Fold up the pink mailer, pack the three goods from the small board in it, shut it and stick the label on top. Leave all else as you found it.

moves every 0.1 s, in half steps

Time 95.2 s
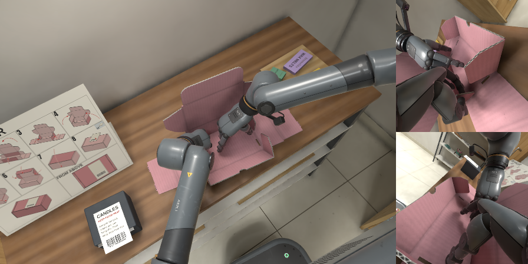C561 R513706354503600501408503461070t517487622i529602625m506544575r487540567e608614348 L480707348464587535415485450000t517466607i524450608m506455562r486458556e470656235

hold
hold
R499504506
hold
hold
Rt500498499i500504498m500497499r500498499
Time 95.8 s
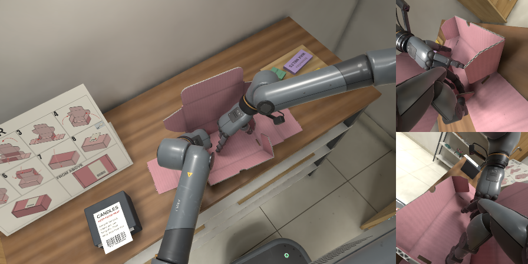C561 R513707354503600502408503461071t517487622i529605624m506544575r487540567e608614348 L480707349464587535415485450000t517466607i524450608m506455562r486458556e470656235

Rt499492497i500503499m500500502r500500503
Rm500501503
Rt499495498m500501503
Rt500498499i500503499m500501503r500501503
Rm500501503r500501503
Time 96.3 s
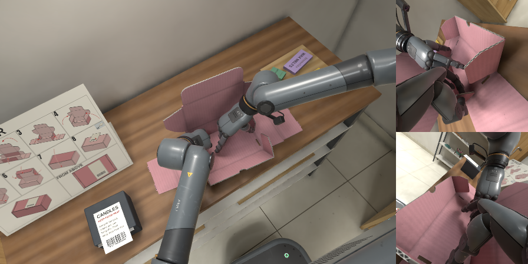C561 R513707354503600501408503461081t516479619i529609622m506544579r487541571e608614348 L480707349464587535415485450000t517466607i524450608m506455562r486458556e470656235

R499502503i500503499m500501503
Ri500503499m500501503r500500502
Rm500502503
Ri500503499m500502503
Rm500502503r500499501
Ri500502499m500502503
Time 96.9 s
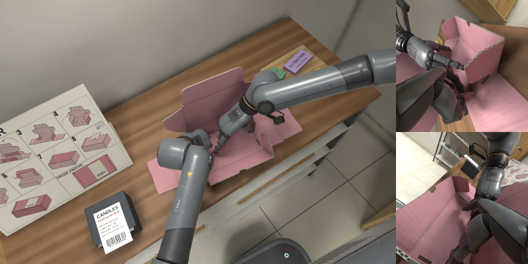C561 R513707354503600501408503461084t516479618i530612621m506546584r487541574e608614348 L480707349464587535415485450000t517466607i524450608m506455562r486458556e470656235

R498496501i500505497m500504507r500498503
R502464496493508504500m500505507r500499503
R506432491485518510500i501505497m500505507r500499503
R515430493482522512500i501505497m500506507r500499504
R521442496478524514500m500506507 L498512501
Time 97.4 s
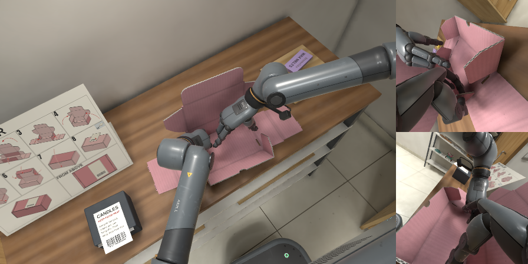C561 R515695352497600493404495471088t516479618i530614620m506553594r487538578e616609348 L480707348464587535415485450000t517467607i524450608m506455562r486458556e470656235

R523458499476526515500i501505497m500507506r500499503
R527470501478526514500i501505497m500507506r500499503e553488487
R528478503478526514500i501505497m500508506r500499503
R528480503476526515500i501505497m500508505r500499504
R530482502476526515500i501505497m500509505r500499504
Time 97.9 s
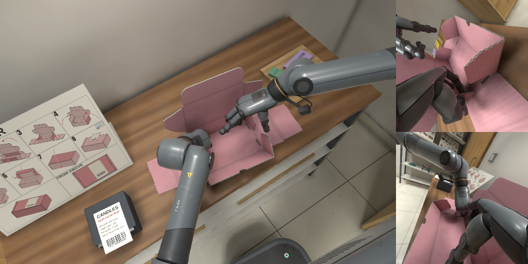C561 R522686352479595475402478498095t516479618i530615619m506565604r488537584e632607344 L480707349464587535415485450000t517467607i524450608m506455562r486458556e470657235

R530486502478526514500i501505497m500509505r500500504
R530490502478526514500i501505497m500509504r500500504
R527494501478526514500i501505497m500510504r500500504
R527498501478526514500i501505497m500510503r500500504
R527500501476526515500i501505497m500511503r500500504
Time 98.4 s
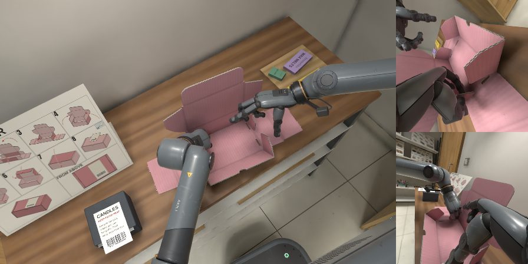C561 R529682351459584465410468528096t516479618i530619618m506580612r488536591e644610336 L480707349464587535415485450000t517467607i524450608m506455562r486458556e470657235

R528502499476526515500i501505497m500511502r500500504
R526506500478526514500i501505497m500511501r500500504
R526510500478526514500i500505496m500511501r500500504
R525512498478526514500i500505496m500511500r500500504
R525514498479526516500i501505496m500509500r500501504
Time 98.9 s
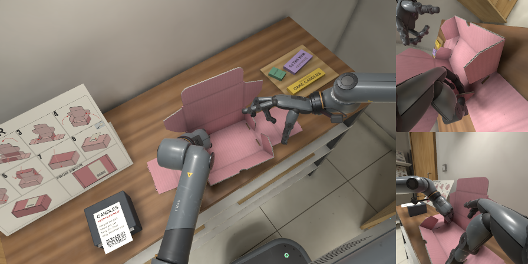C561 R536683351439569462425466557096t516479618i531624614m506598614r488537597e654618324 L480707349464587535415485450000t517467607i524450608m506455562r486458556e470657235

R525516498479526516500m500507501r500501504e526554430
R526518495478526514500m500505501r500501504e522556424
R526518495478526514500i501505496m500504501r500501504e517552423
R524520496478528514500m500504501r500501504e509550422
R521522496478528514500i501505496m500503501r500501503e503546427
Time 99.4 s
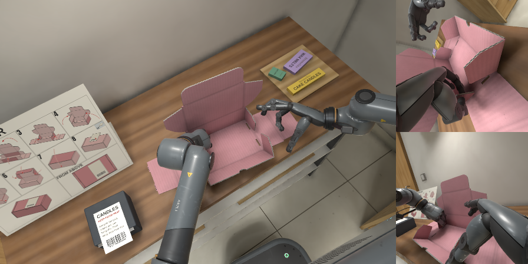C561 R543686350421552467447471580096t516479618i531627612m506607615r488538604e660631304 L480707349464587535415485450000t517467607i524450608m506455562r486458556e470657235

R513528494479526516500i501505496m500503501
R506536494479526516500m500503501
R491548494480522513500i501505496m500503501
R477558494483518511500i500505496m500503501
R471556500487516509500i500504496m500504501
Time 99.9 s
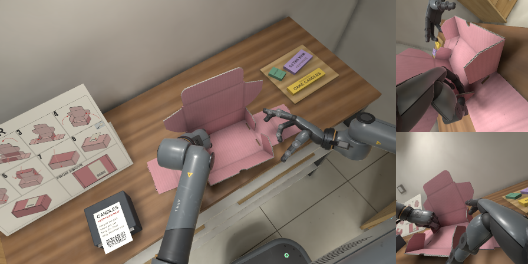C561 R542697348409536478470482594096t516479618i532633607m506612617r488539606e654646287 L480707349464587535415485450000t517467607i524450608m506455562r486458556e470657235

R472546509488514508500i500504496m500504501
R476526522489508505500i500504496m500504501
R481508534492502503500m500504500
R483500537494498502500i500504496m500504500
R482498535494498502500m500504500
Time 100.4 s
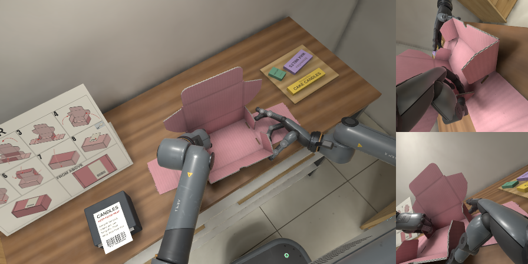C561 R536703354406529480476489596096t516478618i532635605m506619618r488539606e645652289 L480707349464587535415485450000t517467607i524450608m506455562r486458556e470657235

R483496533493498500500t500502501m500504500
R484498530493496500500t500504502m500504500
R482502524490488499500t501506503m500504500
R479504516484482498500t501507503m500504500
R479508509481476493500m500504499
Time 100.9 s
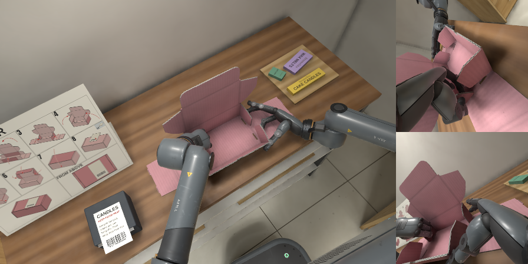C561 R532702360409527469467498594096t515480619i532636604m506626618r488539606e643649302 L480708349464587535415485450000t517467607i524450609m506455562r486458556e470657235

R481512503482474490500m500505499
R488512500486484493500t501502501m500505499
R493512497491494497500t501499499m500504499
R497514495493496497500m500503499
R498514497496498498500m500503499
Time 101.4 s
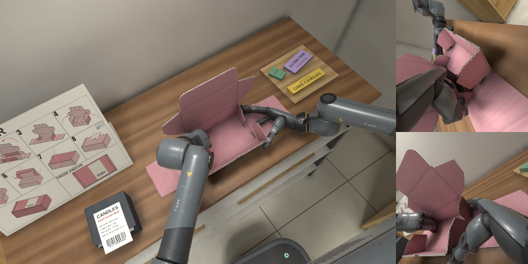C561 R530705360415526454455511589096t516479618i532636604m506634615r488539606e640645313 L480708349464587535415485450000t517467608i524450609m506455563r486458556e470657235

Rt500503501r500501501
Rt500503502m500502500r500502501
Rm500502500r500503502
hold
R498512497t500497499i501503497m500499500r500501501
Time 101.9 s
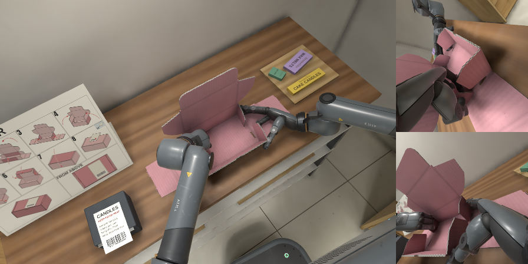C561 R530705360416527454455511589096t516480619i533636604m506637615r488539605e640645314 L480708349464587535415485450000t517467608i524450609m506455563r486458556e470657235

Rt501505502i499490509m500488507
Rt502513505i499491508r500502501
Ri499491507m500490506r500503502
Rt501508503i499492506m500496503r500505503
Rt502503501i499492505m500504498r500505503
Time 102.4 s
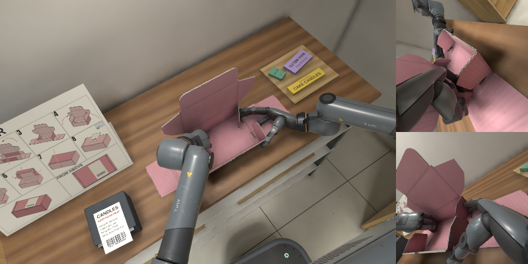C561 R530705360416527454455511589096t517487622i531626613m506628620r488539606e640645313 L480708349464587535415485450000t517467608i524450609m506455563r486458556e470657235

Rt502500500m500507496r500505503
Rt503499500i499494504m500508495
hold
Ri500501499r500500501
hold
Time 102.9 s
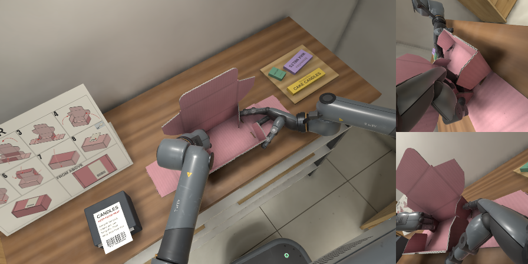C561 R530705360416527454455511589096t517484621i530618618m506637615r488539606e640645314 L480708349464587535415485450000t517467608i524450609m506455563r486458556e470657235

Ri500499500r500500501
Ri500499501
Ri499495503r500502501
Rr500504502 Lt501496498i500503498
L502502499t500501500i500499500
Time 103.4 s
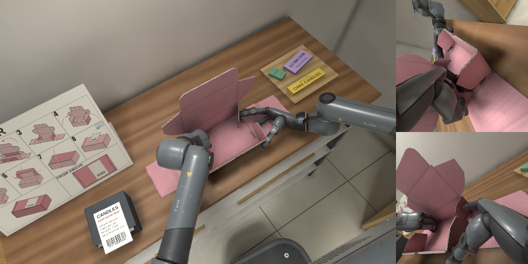C561 R530705360416527454455511589096t518484621i530614620m506637615r488538605e640645314 L480708349464587535415485450000t517467608i524450609m506455563r486458556e470657235

L502498499
Ri501505497r500501501 L501496502t500502500i500498500
Rr500502501 L499496503t500502500i500497500
Ri500504498 L497496502t500503500i500496500
Rr500503502 L497494502t500508501i501487500m500501504r500501504
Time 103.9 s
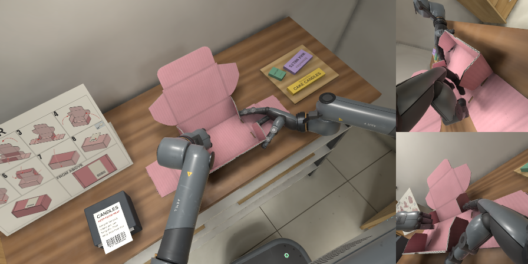C561 R530705360416527454455511588096t518484621i530618618m506637615r488538605e640645314 L480707348464587534415485450003t517471608i525447609m506455563r486458556e469656235

Rr500504503 L499492503t500511500i501483500m500500506r500501505
Rr500505504 L499474503t500515503i502481500m500500506r500500506
L497446502t500510502i501486500m500500506r500501506
L491436504494502494500t501505500m500500505
L484444505486504483500t500499498i500497500m500500504r500501503
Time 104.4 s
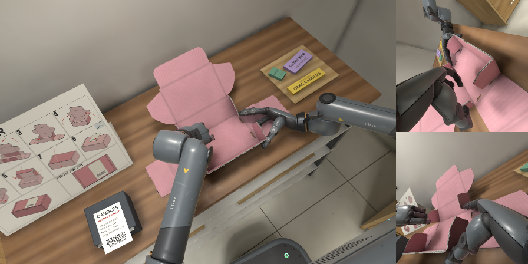C561 R530705360416527454455511589096t518484621i530618618m506637615r488539606e640645314 L480696348466588533414485451030t517486610i527424609m506456572r487459565e466655236

L477456508479506475500t500498498
L473468510478506474500r500500501
L469476508477506472500m500500501
L466480506477506472500
L457486499483504480500
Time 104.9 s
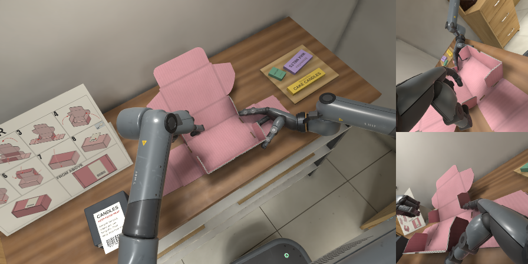C561 R530705360416527454455511589096t518484621i530618618m506637615r488539606e640645314 L473687349490598516410498457029t517484608i527423609m506456575r487460566e459648247

L446498490492502491500
L439514473496500493500
L438530456493500490500
L438542445490500485500
L442550440490502480500
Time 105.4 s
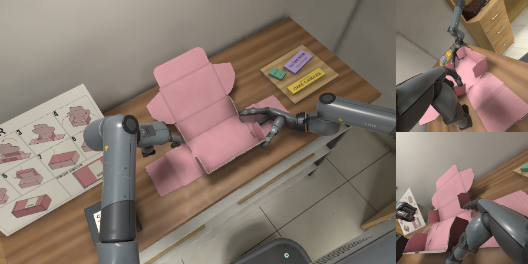C561 R530705360416527454455511589096t518484621i530618618m506637615r488539606e640645314 L458692339501600509410505457029t517484608i527423609m506456575r487460566e455645242

L456560450492502484500
L474570471493500490500
L490554488
L496524498
hold
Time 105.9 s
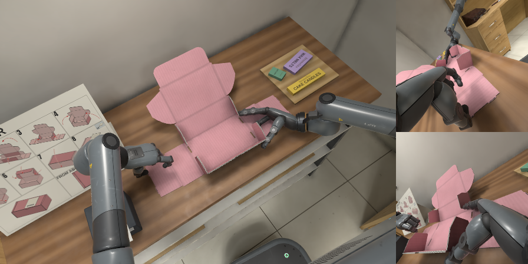C561 R530705360416527454455511589096t518484621i530618618m506637615r488539606e640645314 L452705331510599505410511457029t517484608i527423609m506456575r487460566e456646241

L499502503
hold
hold
L498502504
L497502507
hold
